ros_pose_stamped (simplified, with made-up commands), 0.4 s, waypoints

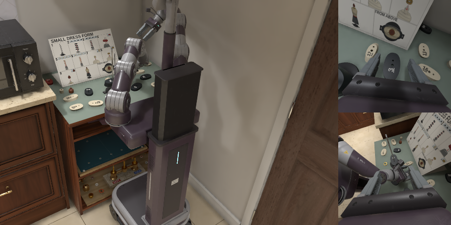R 479 -212 1121, 5 76 -65, 100 -8 -2, 74. L 559 -132 868, 75 17 -64, 23 -97 1, 76. Base. Camera -1082 803 1884, 63 -52 -58, -59 -80 7
right_pose: {position: {x: 0.4790, y: -0.2124, z: 1.1214}, orientation: {x: -0.670, y: -0.613, z: -0.301, w: 0.291}}
right_gripper: {position: 0.0741}
left_pose: {position: {x: 0.5588, y: -0.1317, z: 0.8684}, orientation: {x: -0.900, y: -0.108, z: -0.419, w: 0.046}}
left_gripper: {position: 0.0760}
base: {forward: 0.0000, left: 0.0000, turn_left: 0.000}

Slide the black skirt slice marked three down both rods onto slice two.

right_pose: {position: {x: 0.4791, y: -0.2123, z: 1.1213}, orientation: {x: -0.670, y: -0.613, z: -0.300, w: 0.291}}
left_pose: {position: {x: 0.5649, y: -0.1266, z: 0.8218}, orientation: {x: -0.901, y: -0.103, z: -0.419, w: 0.045}}
base: {forward: -0.0001, left: 0.0000, turn_left: 0.000}
